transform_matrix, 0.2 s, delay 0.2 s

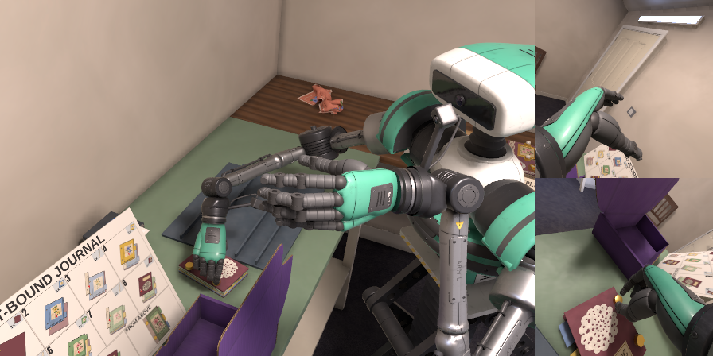R 512 -206 51, 0 0 -100, 31 95 0, 5, tips 15 32 124, 15 62 125, 6 43 74, -10 40 66, -21 39 60. L 500 179 610, 73 -67 -11, -68 -70 -22, 96, tips 15 12 123, 21 -106 124, 4 -106 125, -13 -107 122, -28 -104 102. Base. Camera 708 705 979, -27 -79 -56, -96 28 6
right matrix: -0.950 0.313 0.004 0.512 0.313 0.950 0.002 -0.206 -0.003 0.003 -1.000 0.051; gripper: 0.005; thumb: 0.015 0.032 0.124; index: 0.015 0.062 0.125; middle: 0.006 0.043 0.074; ring: -0.010 0.040 0.066; little: -0.021 0.039 0.060
left matrix: -0.076 -0.677 0.732 0.500 -0.237 -0.701 -0.673 0.179 0.969 -0.224 -0.107 0.610; gripper: 0.096; thumb: 0.015 0.012 0.123; index: 0.021 -0.106 0.124; middle: 0.004 -0.106 0.125; ring: -0.013 -0.107 0.122; little: -0.028 -0.104 0.102
base: 0.000 0.000 0.000

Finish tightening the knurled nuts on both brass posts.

right matrix: -0.949 0.314 0.005 0.512 0.314 0.949 0.002 -0.207 -0.004 0.003 -1.000 0.046; gripper: 0.000; thumb: 0.015 0.038 0.123; index: 0.016 0.057 0.124; middle: 0.006 0.043 0.073; ring: -0.010 0.040 0.065; little: -0.022 0.039 0.059
